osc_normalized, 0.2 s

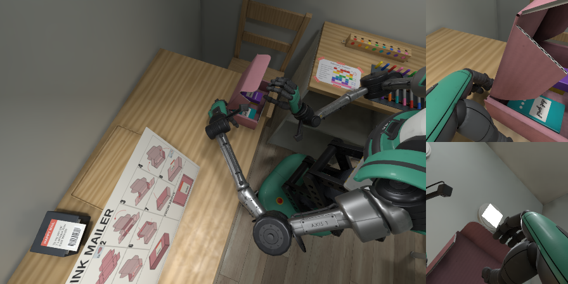R 473 76 967, 94 34 -3, 0 9 100, 49, tips 15 15 124, 21 78 126, 4 79 125, -13 79 121, -28 81 109. L 552 185 851, -18 -50 -85, -94 35 0, 96, tips 15 13 123, 21 -96 126, 4 -106 125, -12 -107 122, -28 -105 102. Base. Camera 325 546 1570, 24 -28 -93, -72 -69 2

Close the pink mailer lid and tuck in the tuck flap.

[-0.103, -0.037, 0.037, -0.007, 0.020, 0.000, 0.00, 0.000, 0.000, 0.000, 0.000, 0.000, 0.000, 0.000, 0.000, 0.000, 0.000, 0.000, 0.000, 0.000, 0.000, 0.000, 0.000, 0.000, 0.000, 0.000, 0.000, 0.000, -1.00, 0.000, 0.000, 0.000, -0.008, 0.001, -0.001, 0.000, 0.000, 0.000, 0.000, 0.000, 0.000, 0.000, 0.000, 0.000, 0.000, 0.000, 0.000]
